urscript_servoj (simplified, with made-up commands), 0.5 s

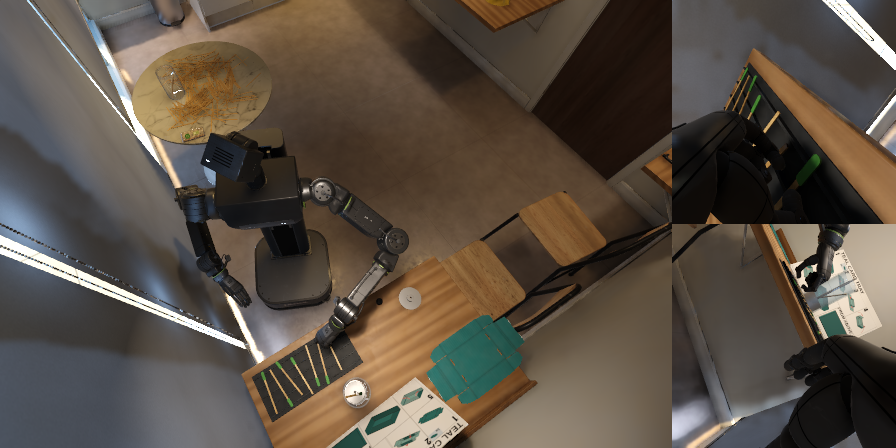R joints -44 24 0 135 -134 35 124, 301 -171 797, 45 4 -89, 56 77 32, 81, tips 13 -10 103, 18 89 104, 3 90 105, -11 90 102, -24 88 86. L joints 53 53 -73 103 67 -42 -29, 519 164 839, 27 10 -96, -33 94 1, 11, tips 14 -23 91, 15 -56 92, 5 -36 62, -8 -34 55, -18 -33 50. Torso joints 724. Base. Camera 676 181 2205, -42 5 -91, 13 99 0
right: servoj([-0.7754, 0.4254, 0.0044, 2.3643, -2.3426, 0.6042, 2.1646])
right: rq_move(0)
right: set_thumb([0.013, -0.010, 0.103])
right: set_index([0.018, 0.089, 0.104])
right: set_middle([0.003, 0.090, 0.105])
right: set_ring([-0.011, 0.090, 0.102])
right: set_little([-0.024, 0.088, 0.086])
left: servoj([0.9181, 0.9242, -1.2663, 1.7967, 1.1752, -0.7392, -0.5064])
left: rq_move(220)
left: set_thumb([0.014, -0.023, 0.091])
left: set_index([0.015, -0.056, 0.092])
left: set_middle([0.005, -0.036, 0.062])
left: set_ring([-0.008, -0.034, 0.055])
left: set_little([-0.018, -0.033, 0.050])
set_torso([0.724])
set_base([0.000, 0.000, 0.0000])

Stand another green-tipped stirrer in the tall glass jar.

left: servoj([0.8972, 0.9131, -1.2736, 1.7717, 1.1642, -0.7139, -0.5190])
left: rq_move(219)
left: set_thumb([0.015, -0.023, 0.091])
left: set_middle([0.005, -0.037, 0.062])
set_base([0.000, 0.000, 0.0001])
